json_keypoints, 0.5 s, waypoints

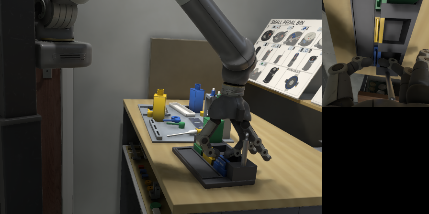R 275 -592 882, -6 2 -100, 91 -40 -6, 14, tips 0 -20 158, 30 120 161, 0 17 160, -30 124 157. Base. Camera -450 -1146 1234, 64 73 -24, 76 -65 6
{"arm": {"points": [281.7, -594.6, 1001.9, 259.6, -585.2, 883.1, 290.3, -598.7, 881.1], "thumb": [0.0, -19.7, 157.8], "index": [30.3, 119.9, 161.3], "middle": [0.0, 17.2, 160.3], "ring": [-30.3, 124.4, 157.4]}, "base": [0.0, 0.0, 0.000]}

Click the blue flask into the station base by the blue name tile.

{"arm": {"points": [261.7, -586.2, 1040.5, 239.6, -576.8, 921.8, 270.4, -590.4, 919.7], "thumb": [0.0, -19.9, 157.9], "index": [30.3, 125.7, 156.2], "middle": [0.0, 17.7, 160.3], "ring": [-30.3, 125.2, 156.5]}}
